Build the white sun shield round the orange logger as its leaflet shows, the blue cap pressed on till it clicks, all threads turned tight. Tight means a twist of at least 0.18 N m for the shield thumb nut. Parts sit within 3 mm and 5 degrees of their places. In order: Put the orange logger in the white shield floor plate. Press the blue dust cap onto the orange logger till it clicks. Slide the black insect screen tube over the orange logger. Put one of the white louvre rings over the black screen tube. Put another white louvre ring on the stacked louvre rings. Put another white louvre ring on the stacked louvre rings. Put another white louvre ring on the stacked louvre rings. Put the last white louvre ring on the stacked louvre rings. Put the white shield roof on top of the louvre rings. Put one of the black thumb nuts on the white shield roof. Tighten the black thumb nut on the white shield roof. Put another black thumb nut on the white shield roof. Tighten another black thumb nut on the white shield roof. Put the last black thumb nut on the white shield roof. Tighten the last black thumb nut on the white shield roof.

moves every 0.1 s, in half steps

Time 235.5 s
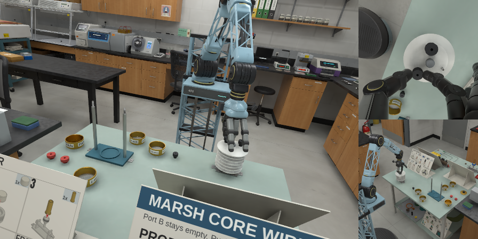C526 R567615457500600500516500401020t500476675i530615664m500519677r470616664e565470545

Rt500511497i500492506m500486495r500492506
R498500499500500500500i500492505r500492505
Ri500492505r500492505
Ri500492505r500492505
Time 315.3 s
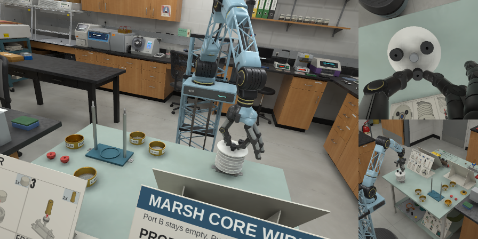C526 R571615442500600500580500439020t500476675i530604672m500520677r470604672e555477534

R499498502500600500500t500504499i500499500m500495498r500499500
R499500502500600500500t500499500i500504497m500500501r500505497
R499500502500550500500m500499500
R499500502500474500500t500498500i500504498m500500499r500504498
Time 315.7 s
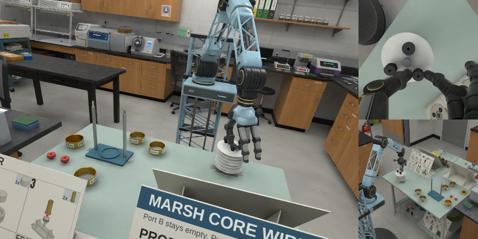C526 R571615442500600500542500409023t500476675i530606670m500522678r470607670e562477535

R497500501500418500500t500498500m500500499e474502496
R499500502500400500500
R502500501500398500500
R500500500500400500500i500502499m500501500r500502499
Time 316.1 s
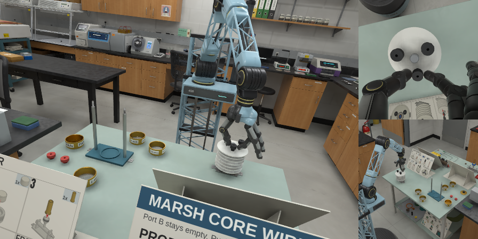C526 R571615442500600500590500457025t500474675i530608669m500522677r470608669e555477534

R498500499500400500500m500501500
R500498500500400500500i500504497r500504497
R500498500499400502500t500499501i500515488m500501501r500515488
R500500500499400502500m500497501
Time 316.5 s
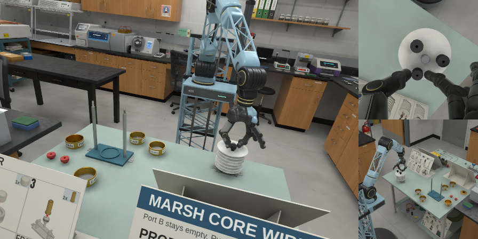C526 R571615442500600500596500527028t500473676i530618663m500524678r470618663e547478533

R500500500500402500500t500502500i500510492m500497500r500510492
R500500500500450500500t500507498i500498502m500491497r500498502
R500500500500526500500t500512496i500492506m500486494r500493506
R502500501500582500500t500513496m500484494r500492506
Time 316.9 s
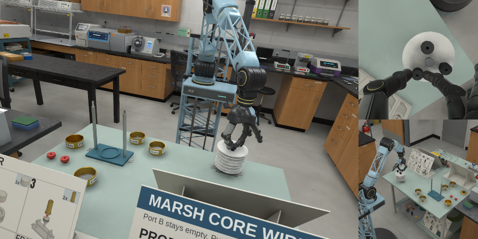C526 R571615442499600500591501541020t500475675i530618662m500519676r470619662e543479533

R502500501501600498500i500492506r500492506
R499498502501602498500i500492505m500487495r500492506
R499498502500602500500i500492505r500492505
R501500503500602500500i500492505m500486495r500492505
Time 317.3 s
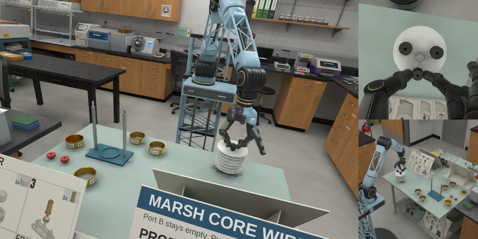C526 R571615442500600500596500472020t500476675i530608668m500519677r470609669e551478534

R501500503500602500500i500492505r500492505
R499500502500602500500t500509497m500487495r500493504
R501500503500602500500t500503499i500500499m500494498r500499500
R501500503500600500500t500499500i500505497m500499500r500505497
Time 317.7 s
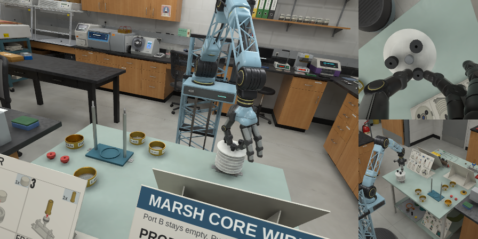C526 R571615442500600500554500416021t500477675i530603671m500520677r470603672e559477535

R501500503500552500500m500500499
R501500503500476500500t500498500m500500499r500504498e498500499
R499500502500420500500
R497500501500400500500t500498500
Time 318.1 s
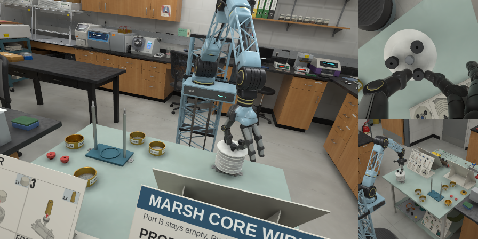C526 R571615442500600500569500428024t500475675i530608669m500522677r470608669e559477535

R500500500502398501500t500499500m500499500
R500498500500400500500
R500500500500400500500
R497500501500400500500
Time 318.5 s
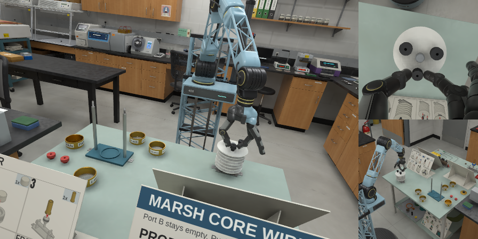C526 R571615442500600500600500491025t500474675i530608669m500521677r470608669e551478534

R500500500500400500500t500499500i500517488m500502501r500517487
R500500500500402500500m500499501
R500498500500402500500t500503499i500511491m500496499r500512491
R500500500500450500500t500508498i500499501m500489497r500497502
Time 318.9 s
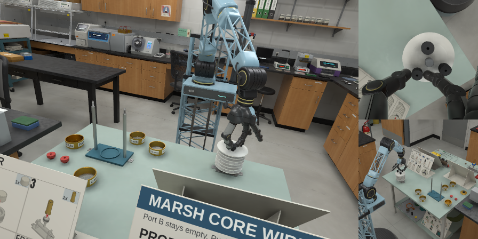C526 R571615442500600500583500556024t500473675i530622659m500520677r470624658e542479533

R500500500500526500500t500512496i500493506m500485494r500493506
R502500501500582500500i500492506r500492506
R502500501500600500500t500511497i500492506m500485495r500492506
R500500500500602500500i500492506m500486495r500492506
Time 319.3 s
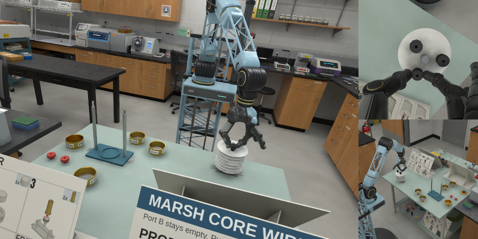C526 R571615442500600500600500506021t500476675i530614666m500519677r470614666e546478533

R500500500500602500500i500492505r500492505
R500500500500600500500i500492505r500492505
R499500502500600500500r500492505e547494507
R499500502500600500500t500509497i500495503m500487495r500493504
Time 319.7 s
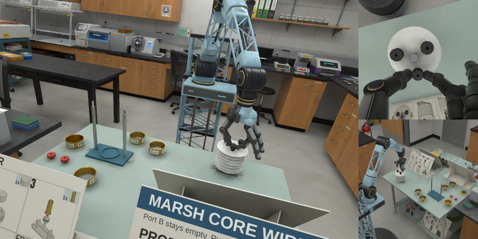C526 R571615442500600500579500439021t500476675i530606671m500520677r470604672e555477534

R499500502500600500500t500503499i500499501m500494498r500499500
R499500502500600500500t500499500i500502499m500499500r500505497
R499500502500550500500m500499500
R499500502500474500500t500498500m500500499r500504498
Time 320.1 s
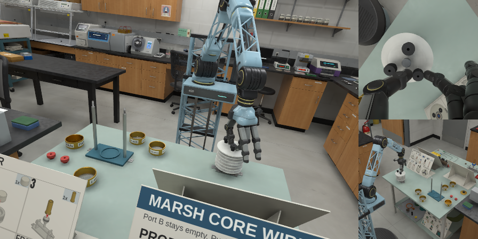C526 R571615442500600500542500409023t500476675i530606671m500522678r470607670e562477535

R497500501500418500500t500498500m500500499
R499500502500400500500
R502500501499398502500m500499500
R500500500499400502500t500501500
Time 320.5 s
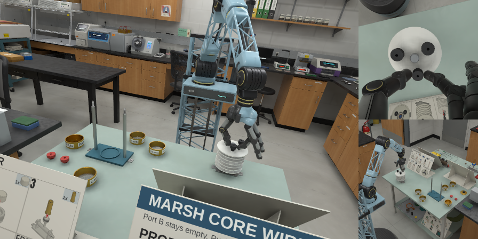C526 R571615442500600500590500457025t500474675i530607671m500522677r470608670e555477534

R500500500500400500500t500501500
R500500500500400500500
R500500500500400500500t500499501i500517487m500501501r500517487
R500500500500400500500i500518486m500502501
